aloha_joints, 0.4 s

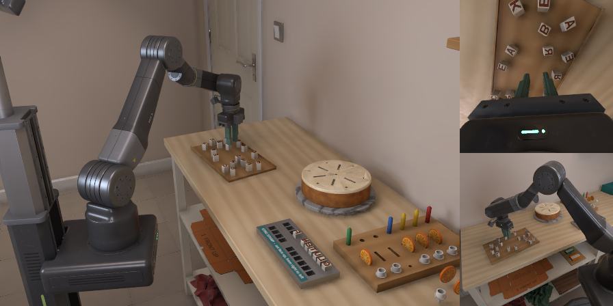R joints -59 54 58 0 68 102, 444 509 73, 0 0 -100, 69 73 0, 27. Torso joints 466. Base. Camera 340 -1179 802, 5 91 -42, 100 -7 -4
[-1.027, 0.941, 1.018, -0.001, 1.183, 1.784, 0.25, 0.466, 0.000, 0.000, 0.000]

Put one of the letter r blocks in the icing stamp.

[-1.083, 1.032, 0.866, 0.004, 1.242, 1.818, 0.25, 0.466, 0.000, 0.000, 0.000]
